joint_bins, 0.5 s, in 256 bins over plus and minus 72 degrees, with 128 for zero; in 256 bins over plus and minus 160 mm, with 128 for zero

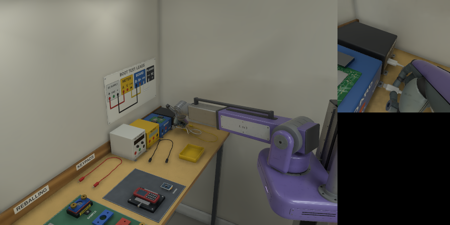R joints 48 80 194 -25 -54 89, 541 -604 25, 40 -5 -92, -45 -88 -15, 0, tips 16 36 105, 19 57 103, 7 33 70, -8 29 63, -18 31 56. Torso joints 689. Base. Camera 442 953 845, 8 -91 -41, -100 -9 0

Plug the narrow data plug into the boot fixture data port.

127 128 136 127 125 132 0 128 128 128 128 128 128 128 128 128 128 128 128 128 128 128 128 128 128 128
